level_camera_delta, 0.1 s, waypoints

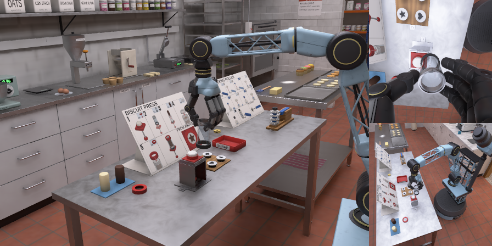R 60 404 1267, 0 100 0, 83 0 -56, 44, tips 0 -33 175, 30 28 177, 0 35 178, -30 28 177. Base. Camera 661, -1 30 95, 100 3 0

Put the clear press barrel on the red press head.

R465505510500495500486t500503499i500502500m500493498r500500500 B500500500
